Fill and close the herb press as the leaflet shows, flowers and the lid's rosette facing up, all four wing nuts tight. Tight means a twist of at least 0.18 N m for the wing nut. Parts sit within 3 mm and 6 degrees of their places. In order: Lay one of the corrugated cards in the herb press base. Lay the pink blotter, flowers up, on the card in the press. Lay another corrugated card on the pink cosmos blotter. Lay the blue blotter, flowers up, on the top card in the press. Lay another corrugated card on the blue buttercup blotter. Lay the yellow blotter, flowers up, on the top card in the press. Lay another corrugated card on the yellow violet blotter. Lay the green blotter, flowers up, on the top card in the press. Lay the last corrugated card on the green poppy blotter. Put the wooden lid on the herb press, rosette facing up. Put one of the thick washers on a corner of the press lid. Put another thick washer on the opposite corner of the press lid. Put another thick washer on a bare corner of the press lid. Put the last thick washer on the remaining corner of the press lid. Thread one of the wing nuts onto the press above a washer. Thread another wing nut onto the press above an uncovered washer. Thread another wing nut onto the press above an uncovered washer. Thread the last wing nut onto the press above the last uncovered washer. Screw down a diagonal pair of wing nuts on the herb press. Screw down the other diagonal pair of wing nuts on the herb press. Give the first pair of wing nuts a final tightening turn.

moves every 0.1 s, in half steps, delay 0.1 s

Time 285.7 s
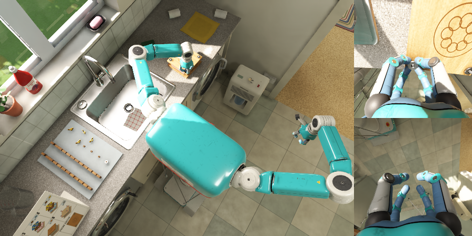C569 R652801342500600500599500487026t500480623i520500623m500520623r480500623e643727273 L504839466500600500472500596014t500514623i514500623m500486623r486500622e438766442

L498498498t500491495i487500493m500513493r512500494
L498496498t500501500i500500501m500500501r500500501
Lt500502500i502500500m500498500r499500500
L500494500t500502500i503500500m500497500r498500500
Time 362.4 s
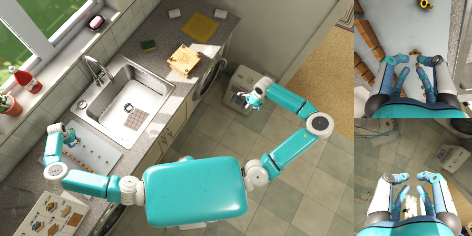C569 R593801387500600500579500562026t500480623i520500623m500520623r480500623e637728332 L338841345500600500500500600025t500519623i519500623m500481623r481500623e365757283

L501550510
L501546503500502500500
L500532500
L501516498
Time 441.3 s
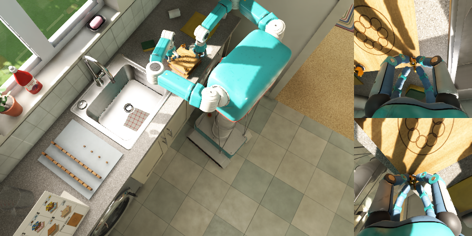C569 R526835493499600500544501590022t500482623i517500623m500517623r482500623e577765543 L478836487502600500496500400022t500518623i518500623m500482623r482500623e464766417

R503464497500492500500m500499499 L502464499500496500500
R503470497502452501500 L502470499500474500500
R502488499502408501500m500501500 L501488498500448500500i501500500
R500498500502388499500t500499501e498488499 L501498498500438500500i501500500r499500501
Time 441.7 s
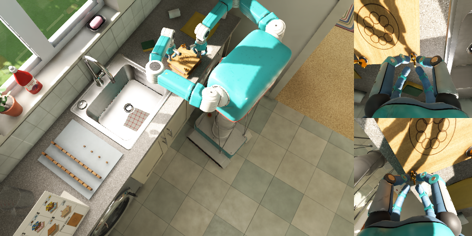C569 R526831493499600500521500598020t500483622i517500623m500516622r482500623e577763543 L479831487502600500510500400022t500518623i517500623m500482623r483500623e464764417

R500498500501384498500m500501501 L500498500499436502500
R501496498503382497500 L502498499499436502500
R501498498502382499500 L502498499501436502500
R502498499502384499500 L501498498500436500500e500494500
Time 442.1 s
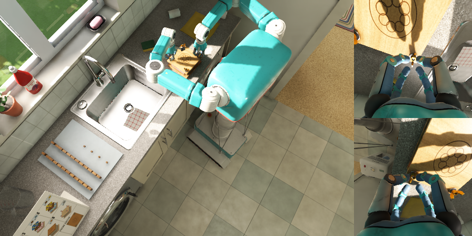C569 R526831493500600500438500579022t500482623i517500623m500518623r482500623e577761543 L479831487500600500555500416022t500518623i518500623m500482623r482500623e464763417

R502498499502384499500 L501496498500436500500
R502498499502382499500e500492500 L502496499500436500500
R502496499502382499500 L502496499502436499500
R501496498502384499500 L501498498502436499500
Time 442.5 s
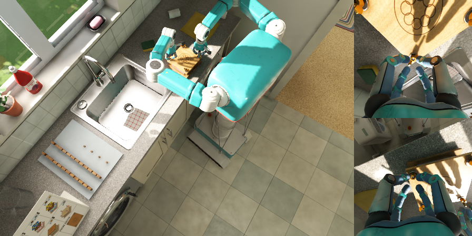C569 R526831493499600500400499504022t500482623i517500623m500518623r482500623e577760543 L478831487500600500587500451022t500518623i518500623m500482623r482500624e464762418

R501498498501382498500 L501498498500434500500
R499498498501382498500 L502498499500436500500
R502498499500384500500e497494497 L502496499500436500500
R502498499500384500500 L501496498502436499500
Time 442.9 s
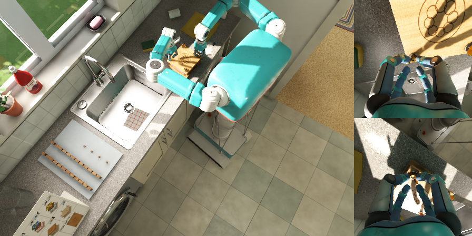C569 R526831493500600500433500425022t500482623i517500623m500518623r482500623e576760542 L478831487500600500600500498022t500518623i518500623m500482623r482500624e464762418

R502498499502390499500 L501498498502440499500
R501506498502432499500 L501506498499464498500
R501512498500474500500 L502512499500486500500
R502518499 L502518499
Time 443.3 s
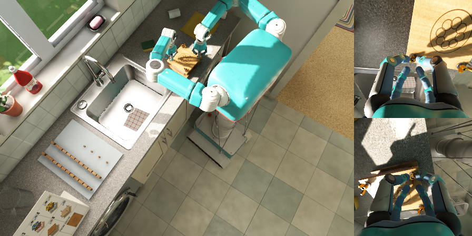C569 R526832493500600500489500401022t500482623i517500623m500518623r482500623e576759542 L478832487500600500595500531022t500518623i518500623m500482623r482500624e464762417

R502520499500508500500 L502520499500504500500
R501512498500546500500 L502512499500520500500
R501502498500586500500 L502502499500538500500
R502496499501604502500e500504500 L502496499500546500500
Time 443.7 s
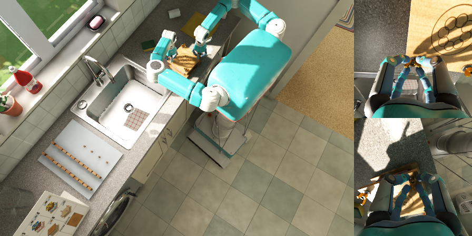C569 R526836493500600500468500405022t500482623i517500623m500518623r482500623e576762542 L478836487500600500597500523022t500518623i518500623m500482623r482500624e464764418

R502496499501608502500 L501496498500546500500
R501496498498608501500 L501496498501546502500
R501498498498608501500e500504500 L502496499501546502500
R502498499498608501500 L502498499500546500500
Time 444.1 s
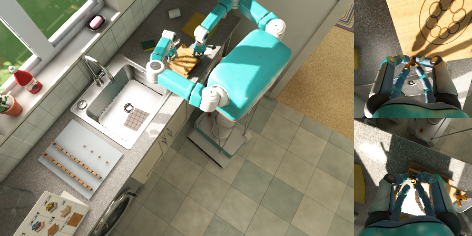C569 R526836493500600500409500458023t500482624i517500623m500518623r482500623e576764542 L478836487500600500599500488023t500518623i518500623m500482623r482500624e464765418

R502496499501608502500t500501499 L502496499500546500500
R502496499501610502500 L502496499500546500500m500501500
R501498498498608501500 L502498499500546500500
R502498499498608501500m500499499e502504501 L502498499500546500500
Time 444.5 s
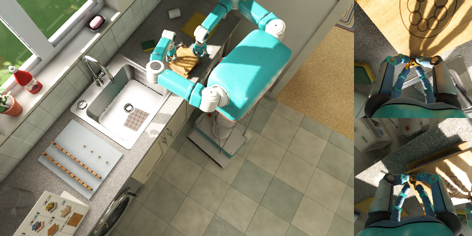C569 R526836493500600501407500536023t500482623i517500623m500518624r482500623e576765542 L478836487500600500589500455023t500518623i518500623m500481623r482500624e464765418

R502496499498602501500 L502496499501544502500
R502496499500564500500t500501500 L502498499501526502500
L502498499500510500500m500501499
hold
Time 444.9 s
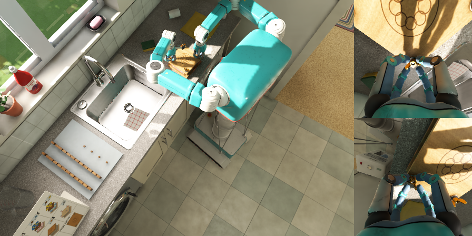C569 R526836493500600500442500582023t500482623i517500623m500519623r482500623e577766543 L478836487500600500575501434023t500518623i518500623m500482623r482500624e464765418

Rm500498499
R502498499501502502500
Lm500501500
R502496499500498500500t500499500i502500500m500500499r498500500 L502496499500498500500t500502500i502500500m500499500r498500500
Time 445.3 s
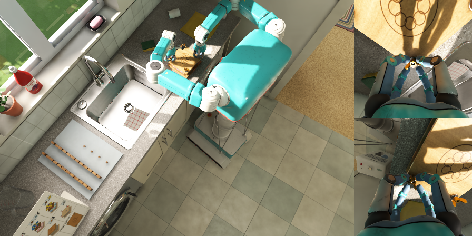C569 R526836493500600500443500582023t500482623i517500623m500518623r482500623e577766543 L478836487500600500575500434023t500518623i518500623m500482623r482500624e464765418

R502496499500492500500 L502496499500494500500
R502496499500488500500 L502496499500488500500m500499500
R502496499500482500500t500499500 L502494499500482500500t500501500m500499500
R501484498500484500500 L504482499500484500500m500499500
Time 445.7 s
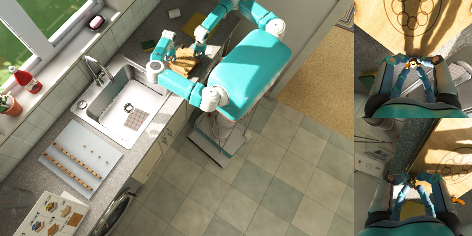C569 R526836493500600500437500578024t500481623i519500623m500519622r480500623e577766543 L478836487500600500579500439025t500520623i520500623m500481623r480500624e464765418

R501466498m500501500 L503462497
R501454504500484500500m500501501 L502452491500482500500
R500452515502462499500 L505452480500452500500
R497462526502438499500 L508464471500422500500
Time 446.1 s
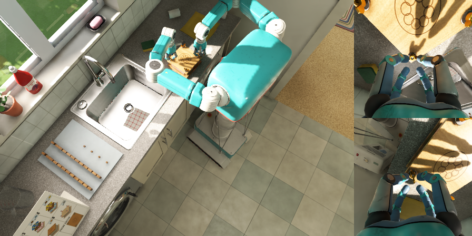C569 R526829494500600500427500569026t500480623i519500623m500520623r480500623e577763543 L479828486500600500588500452026t500520623i520500623m500480623r480500624e463761417

R493480533500416500500 L510482462500402500500
R494494537500404500500 L509494460500394500500
R493496540502400499500e515494508 L509498460500392500500e491496484
R493496540502402499500e515492508 L509498460501392498500e487488468
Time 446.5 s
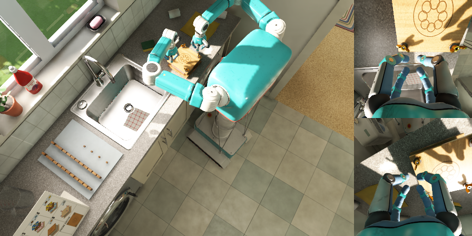C569 R524825502500600500401500512026t500480623i519500623m500520623r480500623e581760546 L480825478500600500598501522027t500520623i520500623m500480623r480500624e460757411

R492496538502402499500e515498510 L511496457501392498500
R491496536502400499500e507500504 L511496459502392499500
R489500534502400499500e505500503 L515500465500390500500
R483498528502402499500 L519498472499390498500
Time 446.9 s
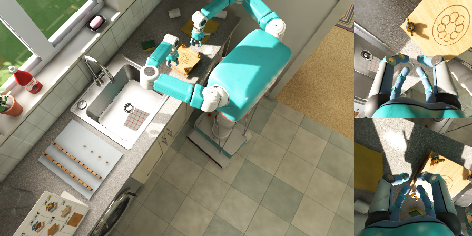C569 R522825510500600500418500442026t500480623i519500623m500520623r480500623e583759547 L483825470500600500551500586027t500520623i520500623m500480623r480500624e458755404

R476494519502400499500 L523494479500390500500
R474498510502400499500 L531498485500392500500
R468498505500400500500 L538498493502392499500e506488513
R463498500500400500500 L541498499501392498500e507490519
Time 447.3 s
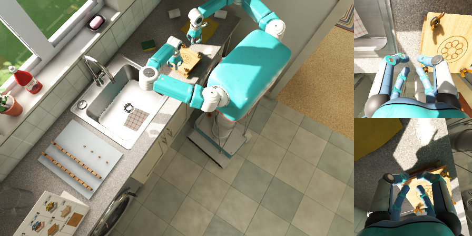C569 R517825514500600500479500402026t500480623i519500623m500520623r480500623e582760546 L488825466500600500472500596027t500520623i520500623m500480623r480500624e457754402

R460496499502400499500 L542498501499392498500
R460496497502400501500 L542498501500390500500
R462498496502402501500 L542498501500390500500
R462498496502404499500 L542496501502394499500
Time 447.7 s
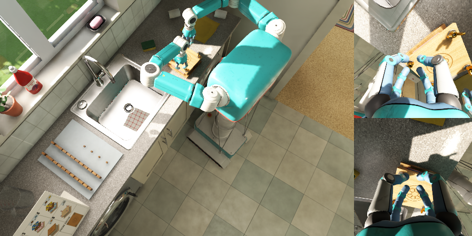C569 R508825514500600500551500414026t500480623i519500623m500520623r480500623e575761542 L497825466500600500411500546027t500520623i520500623m500480623r480500624e459753406

R463496496500408500500e472500475 L540496501502396499500
R470502496500424500500 L534504501501412498500
R481514499501450502500 L523516500499442498500
R492518500501472502500 L512518499500468500500
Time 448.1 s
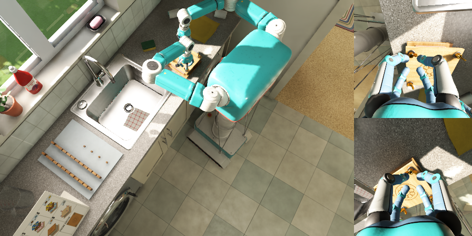C569 R500826514500600500591500459026t500480623i519500623m500520623r480500623e569762536 L504826466500600500402500479027t500520623i520500623m500480623r480500624e461753411

L506508500500486500500
hold
hold
hold
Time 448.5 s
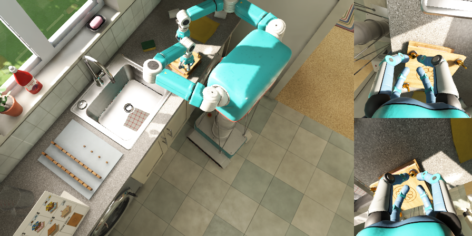C569 R499828514499600500594501466026t500480623i519500623m500520623r480500623e568764536 L505828466500600500405500470027t500520623i520500623m500480623r480500624e461755412

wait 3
R500502500t500502499i496500499m500497499r503500499 L501502498t500498499i497500499m500503499r504500498
R500508500500502500500t500506497i491500496m500491496r508500497 L499508496500498500500t500494498i491500497m500509497r510500496
R500512500500506500500t500502499i497500499m500497499r502500499 L499510496500482500500t500498499i497500499m500503499r504500499
R500510500500510500500t500504499i494500498m500494498r505500498 L499510498500468500500t500495498i493500497m500508497r508500497
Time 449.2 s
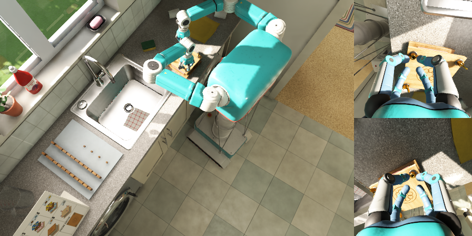C569 R499829514499600500594501465021t500482622i516500622m500517622r483500622e568765535 L505829466500600500405500469022t500518622i517500622m500483622r483500622e461755412

R501512498500508500500t500506498i492500496m500492496r508500496 L502512499500476500500t500501501i501500501m500499501r499500501
R501514498500504500500i491500496m500491496r509500496 L504516499i503500502m500496502r496500502
R502516499t500496502i506500503m500505503r496500503 L502516499
R502514499500508500500 L501514498500508500500e501504502
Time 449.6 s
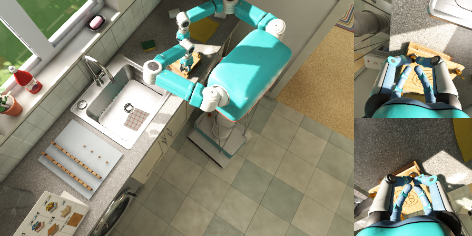C569 R499833514499600500592500460007t500489620i508500619m500509619r490500619e568767535 L505833466500600500411500455018t500516622i515500622m500486622r486500622e461758412

R501508498500544500500r492500504 L501508498501548502500e501498502
R501500498500584500500r495500502 L502500499501592502500e504494505
R502496499500602500500 L502498499500614500500
R502498499498606501500i501500500m500501500e502496501 L502496499500618500500
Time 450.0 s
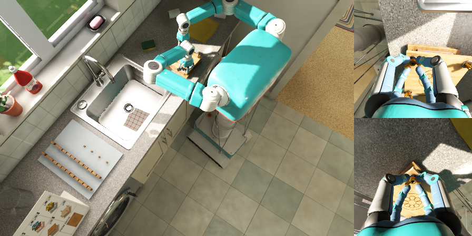C569 R499835514500600500574500433021t500482623i517500623m500517623r483500623e568768535 L505835466500600500401500488022t500518623i517500623m500482623r483500623e462758413

R502498499498608501500 L502496499500618500500
R502496499500608500500i501500500 L502498499499618502500
R502498499500608500500 L502498499499616502500m500501500
R500498500498606501500e500500500 L502498499500616500500
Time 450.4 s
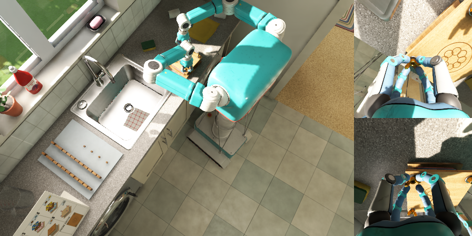C569 R499835514500600500504500400022t500482623i518500623m500517623r482500623e568768535 L505835466500600500428500569023t500518623i517500623m500482623r483500623e462757413

R502496499498608501500 L502498499500618500500
R502496499500608500500r501500500 L502496499501618502500m500501499
R502498499498608501500 L502496499501618502500e503488503
R502498499496606499500r501500499e502500501 L502498499502618501500t500500501
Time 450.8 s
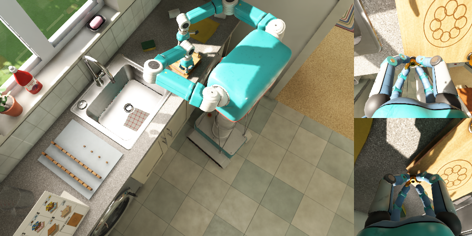C569 R499835514500600500430500428022t500482623i518500623m500517623r482500624e568768535 L505835466500600500507500600023t500518623i517500623m500482624r483500623e462757413

R502496499493606498500 L501496498503618503500m500502499
R502496499495606497500 L501496498505618505500
R502498499497608497500 L500498500501618504500
R502496499499608498500i499500500e502496501 L500498500497618505500
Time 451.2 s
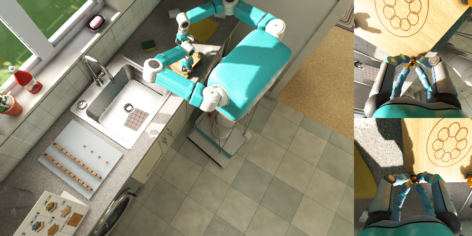C569 R499835514500600497400500499022t500482623i519500623m500517623r482500623e568769535 L505835466500600503581499558023t500518624i517500623m500481623r483500623e462755413

R501496498504608499500i499500499 L502496499495618504500t500500499
R501496498506608500500 L502496501494618502500m500502500
R501498498502606501500i498500499e496496499 L502498499496618501500
R502498499500608500500r501500500 L502496499498618501500
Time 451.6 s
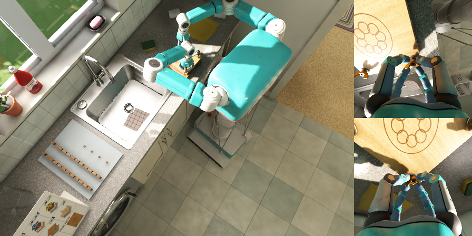C569 R499835514500600500430500572022t500482623i518500623m500517623r482500623e568768535 L505835466500600500597500474022t500518623i517500623m500482623r483500623e462754414

R502496499498608501500 L502496499498616501500e504496505
R502496499498606501500 L502498499498616501500
R502498499500606500500 L504498499501618502500
R502498499500608500500 L501498498500620500500t500499500
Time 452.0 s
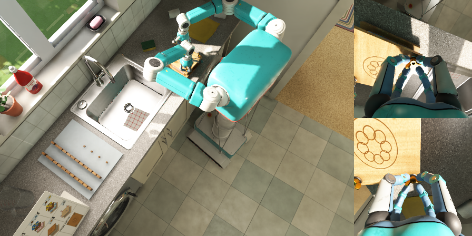C569 R499835514500600500502500600022t500482623i518500623m500517623r482500623e568768535 L505835466500600499542500409022t500518623i517500623m500483623r483500623e463754414

R502498499500610500500e500498500 L501496498498620501500
R502498499498600501500i498500500 L502498499499608502500m500500499e504496505
R502496499501562502500 L502498499501568502500
R502496499500524500500r501500500 L502496499500526500500
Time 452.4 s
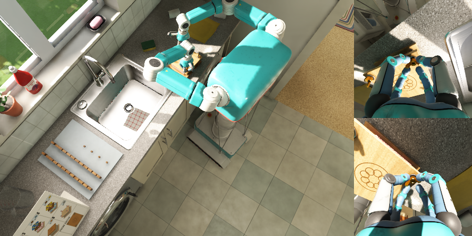C569 R499835514500600500572500569022t500482623i518500623m500517623r482500623e568768534 L505835466500600499459499409022t500518623i517500623m500483623r483500623e463753414

R502498499500504500500
hold
R502494499 L502494499m500500501
R501480498i499500499 L501480498
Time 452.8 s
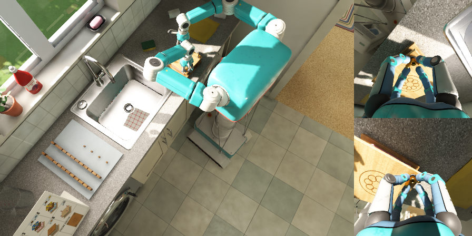C569 R499835515500600500579500561022t500482623i517500623m500517623r482500623e568768535 L505835466500600499449499414022t500518623i517500623m500483622r483500623e463753414

R501468498500494500500 L499466498500494500500t500498499
R501472498500454500500 L500474500502454499500
R501488498501410502500i501500500r499500500 L502490499502410499500t500499500
R501496498501390502500 L501498498502390499500t500501500e502492501
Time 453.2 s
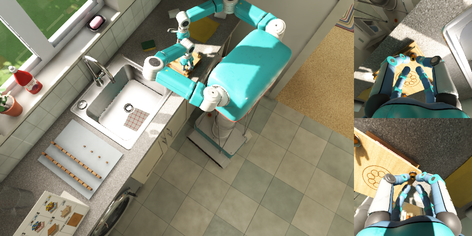C569 R499830514500600500570500572022t500482623i516500622m500517623r483500623e568766535 L505830466500600500461500408021t500517623i517500623m500482624r483500623e463751413

R502498499502388499500 L502498499499388498500
R502496499502388499500e495496497 L502496499499388498500
R501496498502386499500 L501496498502386499500
R500496500502386501500 L501498498502386499500
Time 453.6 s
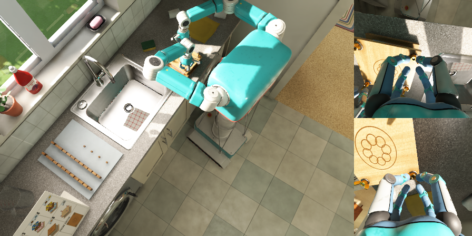C569 R499830514499600500494500600022t500482623i517500623m500517623r482500623e568766535 L505830466500600500542500409022t500518623i517500623m500483624r483500623e463750414

R502498499502386501500 L502498499501386498500
R502498499500388500500e500498500 L502498499501388498500e500496500
R502498499498386501500 L499496498504386499500
R501496498498386501500 L501496498504386499500
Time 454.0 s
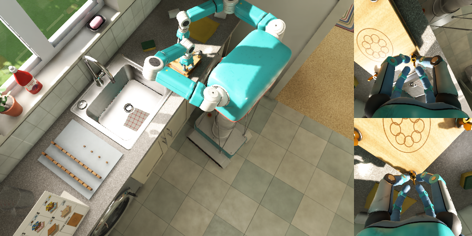C569 R499830514499600499422500562022t500482623i517500623m500517623r482500623e568766535 L505831466500600500596500471022t500518623i517500623m500483624r483500623e463750413

R502498499501388502500 L501498498503388497500
R499498498502388501500e499498498 L502498499499388498500
R501498498504386501500 L502498499497388497500e504494505
R501496498504386501500 L502496499497386497500
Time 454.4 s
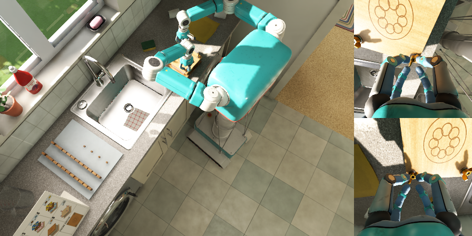C569 R499830514499600498400499493022t500482623i517500623m500517623r482500623e568766535 L505830466500600502590499543022t500518623i517500623m500483624r483500623e462750413

R502496499504388501500 L502496499499386498500
R501496498502388501500 L501498498500386500500
R501496498502386501500e502496501 L501498498500388500500
R502498499502388501500 L502498499499388498500
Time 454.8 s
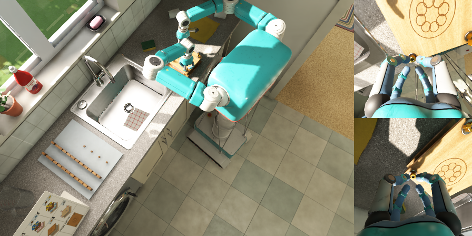C569 R499830514499600499448499414022t500482623i517500623m500517623r482500623e568767535 L505830466500600500516500599022t500518623i517500623m500483624r483500623e463749414

R502498499502388499500 L502498499501386498500
R502498499502386499500 L501498498500386500500e502494501
R501496498502386501500e498496501 L501496498500388500500
R502496499502388501500 L502496499500388500500
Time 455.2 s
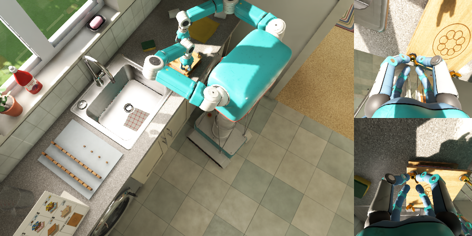C569 R499831514499600500530500404022t500482623i517500623m500517623r482500623e568766535 L505831466500600500437500578022t500518623i517500623m500483624r483500623e463748414

R502498499502396499500 L502498499500394500500
R501504498502434499500 L502504499500434500500
R501512498500476500500 L502512499500476500500
R502518499 L502518499
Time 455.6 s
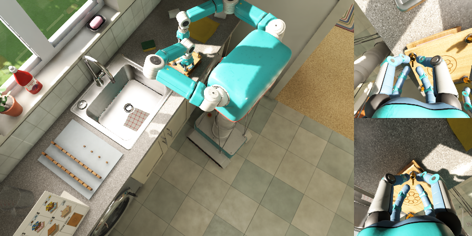C569 R499831514499600500584501446022t500482623i517500623m500517623r482500623e568767535 L505831466500600500402500519022t500518623i517500623m500483624r483500623e463748414

R502520499500508500500 L501522498500508500500
R501512498500546500500 L501514498500548500500
R501504498498588501500e499500498 L501502498500590500500e502498501
R502498499498608501500 L502496499501608502500
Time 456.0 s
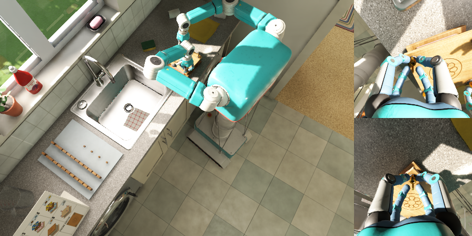C569 R499835514499600500577500436022t500482623i517500623m500517623r482500623e568769535 L505835466500600500405500532022t500518623i517500623m500483624r483500623e463751415

R502496499500612500500 L502496499501612502500
R500496500500614500500 L500498500500614500500
R500496500498614501500e502498501 L500496500500612500500
R502496499498614501500 L500496500501612502500
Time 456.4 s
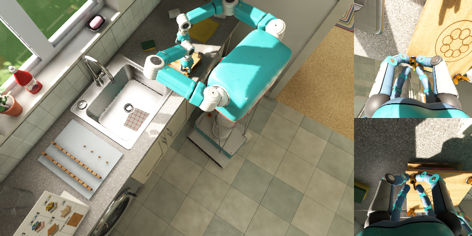C569 R499835514499600500505500400023t500482623i517500623m500518623r482500623e568769535 L505835466500600500459500591022t500518623i518500623m500483624r483500623e463751415

R502496499498612501500t500501500 L502496499501612502500e503494503
R501498498498612501500 L502498499501614502500
R501496498496614499500 L502498499501614502500
R502496499496614499500e502500501 L502498499502614501500
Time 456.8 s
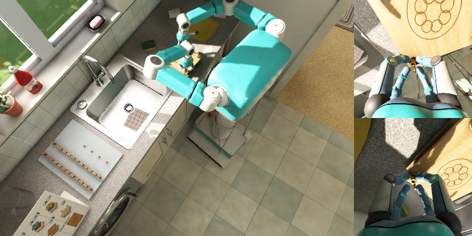C569 R499835514499600500428499430023t500482623i517500623m500518623r482500623e568769535 L505835466500600500541500591022t500518623i518500623m500483624r482500623e464750415

R500498500496612499500 L502496499503614503500
R501496498498612499500 L501496498501612504500
R502498499498612499500t500501499m500499499 L502498499499612502500i500500499
R502498499500614500500e500496500 L502498499496614501500e503496503
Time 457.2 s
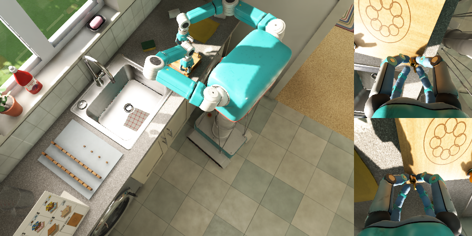C569 R499835514499600498400499507023t500482624i517500623m500518623r482500623e568770535 L505835466499600502595500530022t500518623i518500623m500483624r482500623e463750414

R501496498502614499500m500498499 L501498498496612501500
R501496498502614499500 L502496499499614502500
R501498498500612500500 L500496500499612502500r501500499
R502498499498612501500e502500501 L499498498499612502500
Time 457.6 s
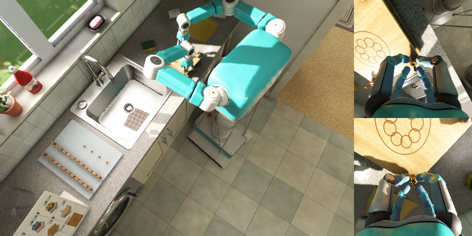C569 R499835514499600500432500573022t500482623i517500623m500518623r482500623e568770535 L505835466500600500591500458022t500518623i518500623m500483624r482500623e464750415

R502496499496612501500 L500498500500614500500
R500496500498614501500 L502496499500614500500i500500501
R501498498498614501500 L502496499501614502500e503498503
R501496498498614501500t500501500e502500501 L502498499501614502500
